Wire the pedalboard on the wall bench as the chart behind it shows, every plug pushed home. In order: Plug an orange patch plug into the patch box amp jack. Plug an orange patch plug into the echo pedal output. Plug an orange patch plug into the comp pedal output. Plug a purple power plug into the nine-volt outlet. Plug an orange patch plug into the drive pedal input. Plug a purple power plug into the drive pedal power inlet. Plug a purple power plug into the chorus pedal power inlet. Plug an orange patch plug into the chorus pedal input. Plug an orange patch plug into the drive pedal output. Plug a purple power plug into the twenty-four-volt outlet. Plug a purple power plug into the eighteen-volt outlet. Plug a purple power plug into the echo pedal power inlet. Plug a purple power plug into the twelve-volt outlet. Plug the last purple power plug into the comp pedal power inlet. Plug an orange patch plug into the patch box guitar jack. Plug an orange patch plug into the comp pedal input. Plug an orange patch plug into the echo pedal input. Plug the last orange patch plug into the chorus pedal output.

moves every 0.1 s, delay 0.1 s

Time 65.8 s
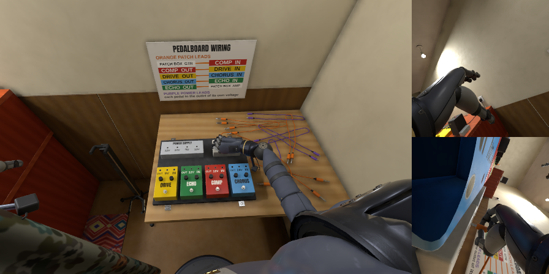C551 R514672379462536585408497461000t516536604i519558609m507545563r490543555l478542551e569634275 L387583306465550579520587455096t515512623i521394624m504394625r487393622l472396602e397618187 E477551

R501511502t504517492
R501512502
R501513502
R501515502
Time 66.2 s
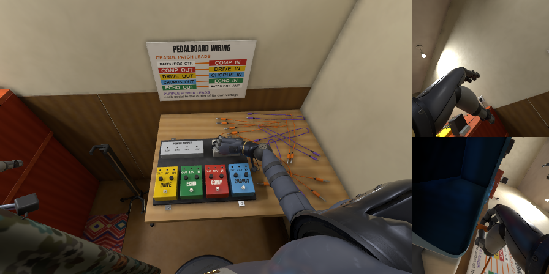C551 R514673380462536585408497461000t515537603i518558609m507545563r490543555l478542551e568634276 L387583306465550579520587455096t515512623i521394624m504394625r487393622l472396602e397619187 E477551

R501516502
R501511502
R501509501
hold
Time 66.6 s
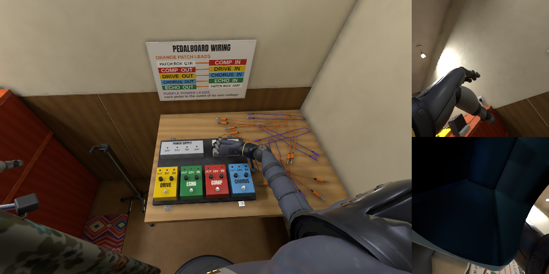C551 R514676379462536585408497461000t516537602i518558609m507545563r490543555l478542551e567635276 L387583306465550579520587455096t515512623i521394624m504394625r487393622l472396602e397618187 E477551

hold
R501502502t504514495i504482489
R501496501t501505498i501492496
R501495502t499499500i501500500
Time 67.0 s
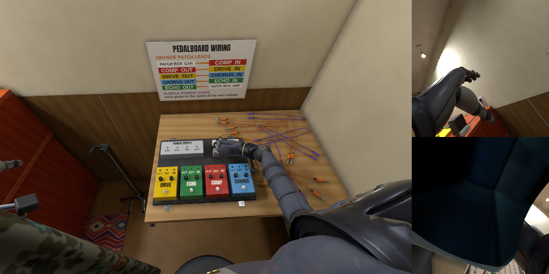C551 R514676379462537585408497461000t516537603i518558609m507545563r490543555l478542551e568635275 L387583306465550579520587455096t515512623i521394624m504394625r487393622l472396602e397618187 E477551

Rt499498501i500501500
R500496502t499497501i500502499
R500498499t499496501i499503499
R503498492t500489501i499513498m500499505r500499502l500500502
